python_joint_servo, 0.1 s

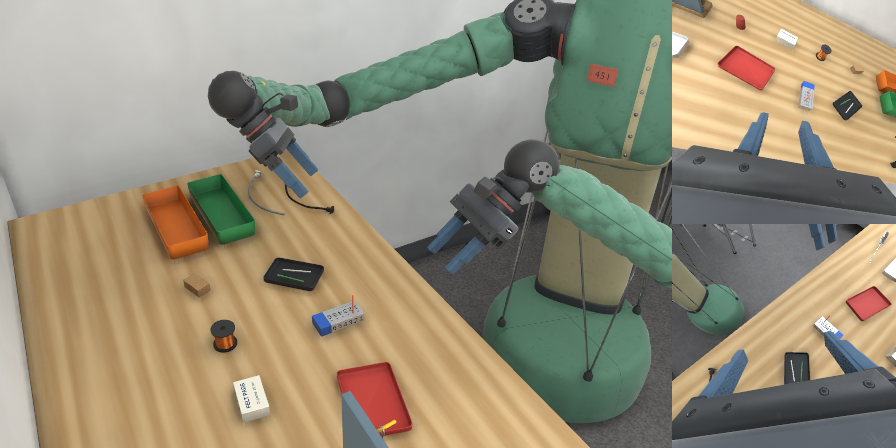R joints 58 52 -31 81 -73 109 -86, 818 -471 213, -11 65 -75, 92 36 17, 107. L joints 57 10 -48 99 -141 81 30, 863 -167 163, 54 -47 -70, -56 -82 13, 44. Torso joints 619. Camera 1706 103 839, -71 -41 -57, -48 88 -3
right.servo_j([1.021, 0.916, -0.538, 1.410, -1.276, 1.902, -1.497])
right.gripper.move(0.107)
left.servo_j([0.995, 0.167, -0.830, 1.721, -2.468, 1.422, 0.522])
left.gripper.move(0.044)
torso.move(0.619)

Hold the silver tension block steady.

right.servo_j([1.153, 0.886, -0.752, 1.305, -1.273, 1.901, -1.630])
right.gripper.move(0.067)
left.servo_j([1.010, 0.123, -0.867, 1.670, -2.523, 1.437, 0.555])
left.gripper.move(0.034)
torso.move(0.618)
